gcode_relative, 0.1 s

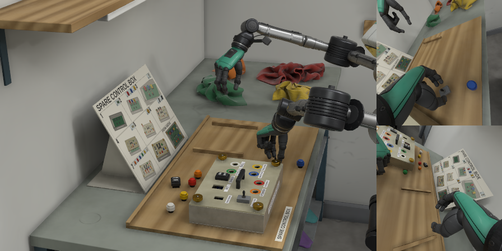R 662 -198 185, 0 -1 -100, 54 84 -1, 37, tips 15 21 124, 23 72 125, 6 73 125, -10 40 66, -21 39 60. L 459 27 54, -2 0 -100, -65 76 1, 31, tips 15 -24 124, 24 -70 126, 7 -70 125, -10 -40 66, -21 -39 60. Base. Camera 162 1782 898, 29 -88 -38, -95 -31 -2

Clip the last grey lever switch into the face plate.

T1 G91 G1 X0.0 Y0.0 Z0.0 A0.0 B0.0 C0.0 S36.8
T2 G91 G1 X-0.2 Y-0.5 Z-5.1
